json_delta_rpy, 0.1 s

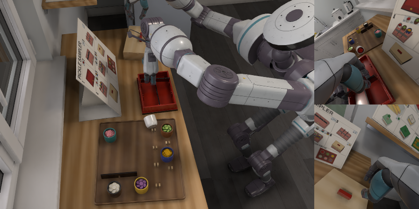R 542 -670 168, 6 -3 -100, 88 -48 6, 27, tips 22 34 153, 30 82 155, 6 82 154. L 640 -291 81, -2 -20 -98, -29 -94 20, 0, tips 21 -47 153, 30 -67 155, 5 -67 155. Base. Camera 1027 670 1102, -27 -59 -76, -91 41 0

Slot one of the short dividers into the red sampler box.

{"left": {"position": {"x": -1.1, "y": 0.3, "z": -0.9}, "rotation": {"roll": 0.1, "pitch": 0.2, "yaw": 0.0}}}
